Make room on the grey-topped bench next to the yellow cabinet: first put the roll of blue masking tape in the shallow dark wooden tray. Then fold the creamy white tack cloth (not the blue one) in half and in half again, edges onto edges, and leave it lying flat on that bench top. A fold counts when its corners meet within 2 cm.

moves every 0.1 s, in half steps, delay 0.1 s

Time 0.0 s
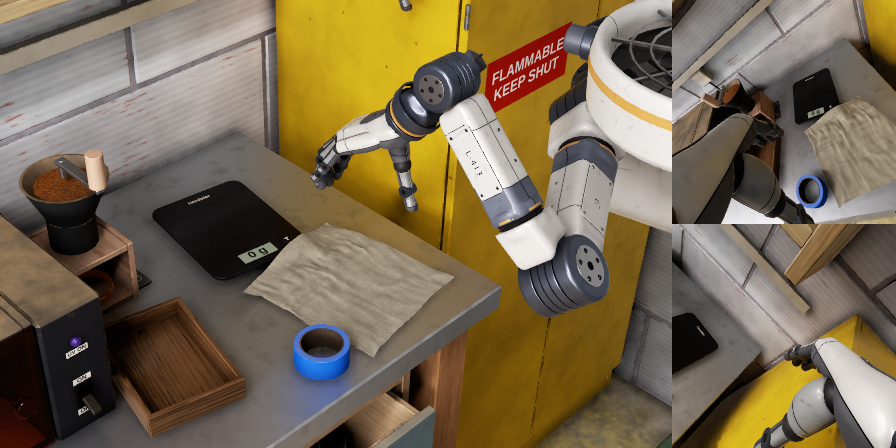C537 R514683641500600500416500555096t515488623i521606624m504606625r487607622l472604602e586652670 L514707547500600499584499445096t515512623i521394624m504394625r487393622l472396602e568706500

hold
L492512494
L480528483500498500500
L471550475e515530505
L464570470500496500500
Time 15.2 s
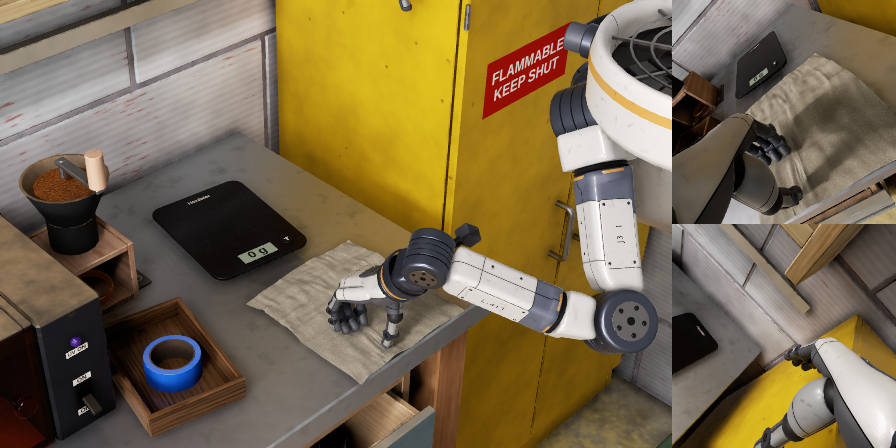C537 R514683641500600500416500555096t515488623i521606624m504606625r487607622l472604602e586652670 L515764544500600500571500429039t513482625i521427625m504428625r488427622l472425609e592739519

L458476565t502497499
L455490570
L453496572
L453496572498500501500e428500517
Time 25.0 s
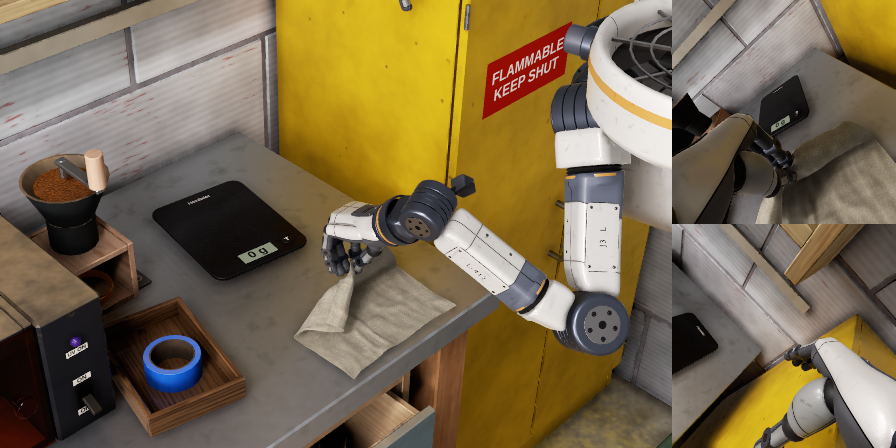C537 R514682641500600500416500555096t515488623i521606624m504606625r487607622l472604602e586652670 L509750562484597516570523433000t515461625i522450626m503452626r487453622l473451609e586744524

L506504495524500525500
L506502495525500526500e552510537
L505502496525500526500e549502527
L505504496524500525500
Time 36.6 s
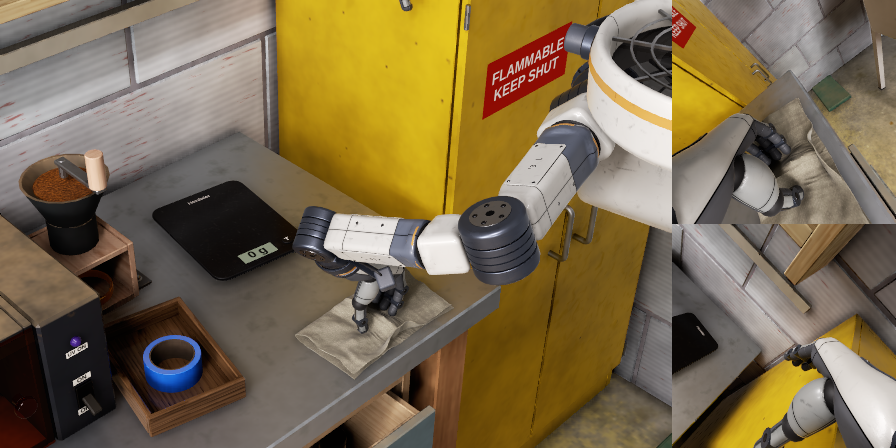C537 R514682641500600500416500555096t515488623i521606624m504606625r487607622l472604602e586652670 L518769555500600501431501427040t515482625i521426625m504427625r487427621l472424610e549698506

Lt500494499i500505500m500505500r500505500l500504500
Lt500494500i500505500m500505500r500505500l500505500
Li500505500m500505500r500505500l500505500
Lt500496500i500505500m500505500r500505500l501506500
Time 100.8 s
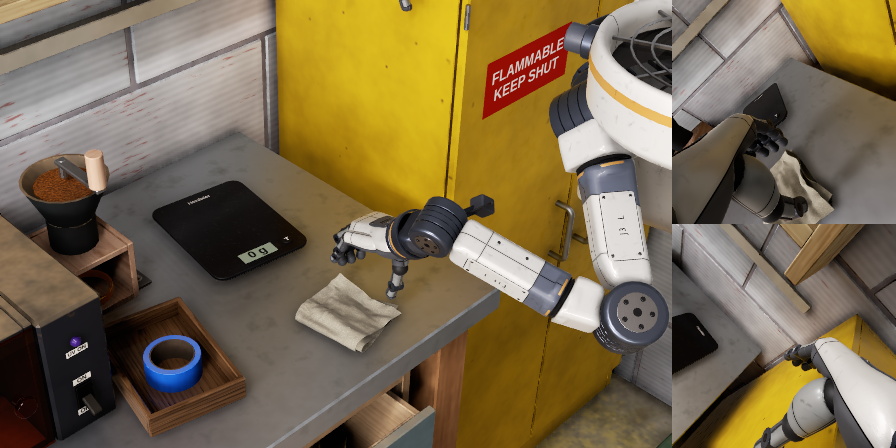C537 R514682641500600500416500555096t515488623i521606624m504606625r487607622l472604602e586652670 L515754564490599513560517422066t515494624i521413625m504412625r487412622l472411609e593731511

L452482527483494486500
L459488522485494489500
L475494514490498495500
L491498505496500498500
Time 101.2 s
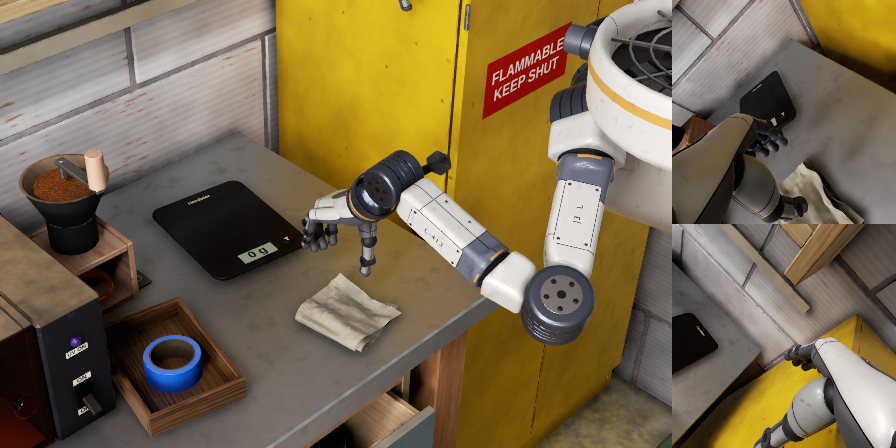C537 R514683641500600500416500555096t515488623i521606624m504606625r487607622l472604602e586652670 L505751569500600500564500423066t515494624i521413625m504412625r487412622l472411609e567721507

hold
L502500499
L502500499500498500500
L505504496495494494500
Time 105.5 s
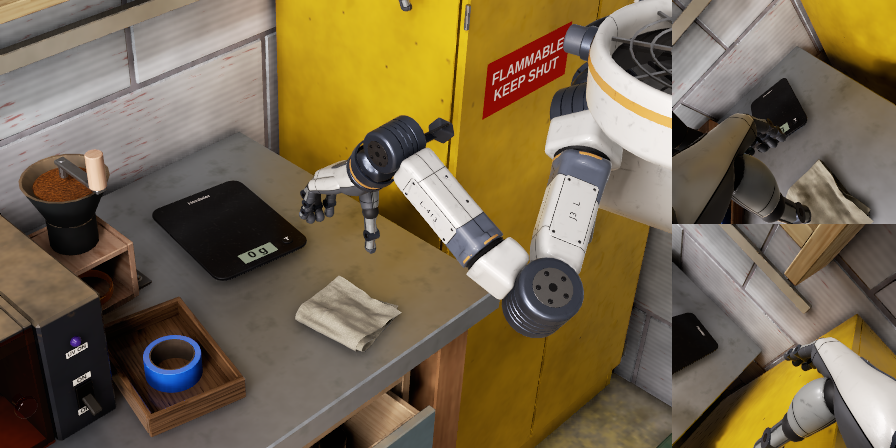C537 R514682641500600500416500555096t515488623i521606624m504606625r487607622l472604602e586652670 L507737566500600500564500423084t515502624i521404625m504404625r487403622l473406607e564719506

hold
hold
hold
hold
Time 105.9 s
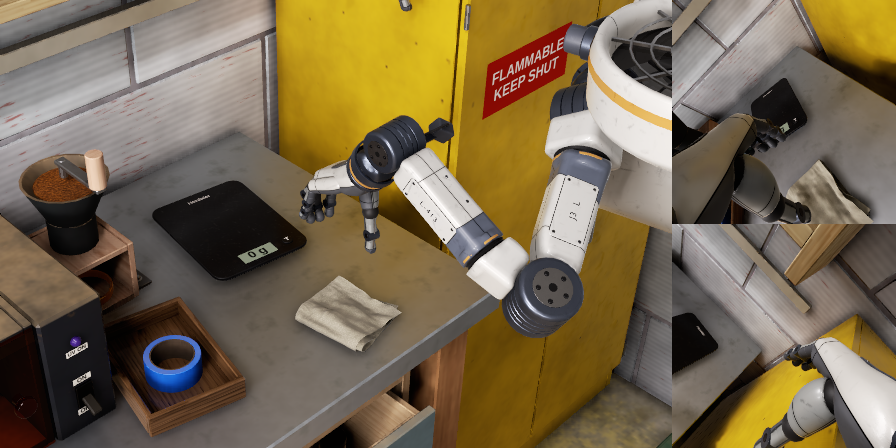C537 R514682641500600500416500555096t515488623i521606624m504606625r487607622l472604602e586652670 L507737566500600500564500423084t515502624i521404625m504404625r487403622l473406607e564719506

done
